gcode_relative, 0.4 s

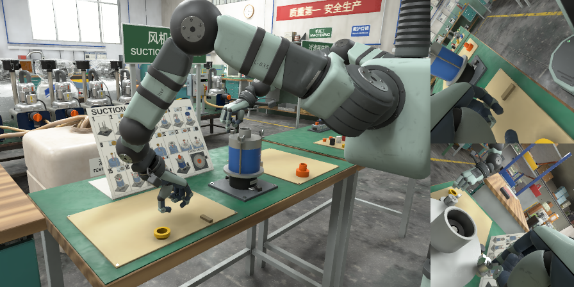R 568 10 184, 6 29 -96, 15 94 29, 0, tips 18 37 67, 14 44 106, 5 37 62, -8 34 56. L 414 352 57, 0 0 -100, 4 100 0, 15, tips 14 -20 90, 14 -59 92, 6 -37 63, -8 -34 55. Base. Camera -164 769 416, 70 -67 -26, -69 -73 1

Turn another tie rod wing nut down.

T1 G91 G1 X-5.6 Y-15.2 Z0.2
T1 M100 (index) -0.4 0.0 -0.1
T2 G91 G1 X0.4 Y0.0 Z-0.2 A0.0 B0.0 C0.0 S15.7
